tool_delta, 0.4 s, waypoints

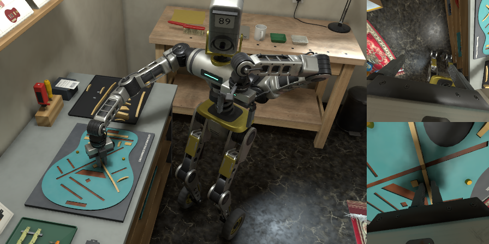R -335 1143 1085, 0 100 0, 85 0 53, 16. L 200 756 956, 0 100 0, -76 0 64, 110. Base. Camera 1181, 2 64 77, 100 -3 0

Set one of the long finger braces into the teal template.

R500500496500500500498 L500500500
